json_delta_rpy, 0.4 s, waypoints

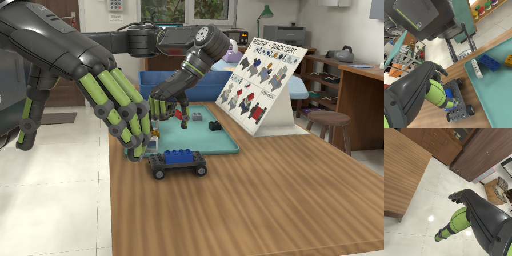R 402 -423 1045, 1 0 -100, 100 0 1, 96, tips 15 -12 123, 21 106 124, 4 106 125, -13 107 122, -28 104 102. L 435 83 904, 1 0 -100, 94 34 1, 46, tips 15 -5 124, 15 -89 125, 6 -44 74, -10 -40 66, -22 -39 59. Base. Camera 528 -783 1180, -4 95 -31, 100 4 2

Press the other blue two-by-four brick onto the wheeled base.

{"right": {"position": {"x": 0.0, "y": 0.4, "z": 1.0}, "thumb": {"thumb_x": -0.1, "thumb_y": 0.0, "thumb_z": 0.0}}, "left": {"position": {"x": -76.5, "y": 114.1, "z": -22.7}, "rotation": {"roll": -0.6, "pitch": 0.4, "yaw": 7.4}, "thumb": {"thumb_x": 0.0, "thumb_y": -0.2, "thumb_z": 0.0}, "index": {"index_x": 0.0, "index_y": 0.2, "index_z": 0.0}, "middle": {"middle_x": 0.0, "middle_y": 0.0, "middle_z": 0.1}, "ring": {"ring_x": 0.0, "ring_y": 0.0, "ring_z": 0.1}, "little": {"little_x": 0.2, "little_y": -0.4, "little_z": -0.7}}}
